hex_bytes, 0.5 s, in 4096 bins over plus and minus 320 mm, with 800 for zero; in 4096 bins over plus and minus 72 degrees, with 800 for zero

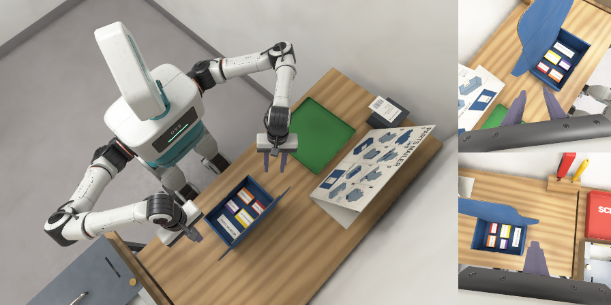R -177 936 68, 19 96 -20, -72 0 -69, 0. L 82 1006 314, -2 95 -32, -100 0 4, 45. Base. Camera 1212, -8 93 35, 100 8 0

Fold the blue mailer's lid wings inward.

9DC5E57577FF7DB801FFF96D71A74C7516C2B13A5D800800800
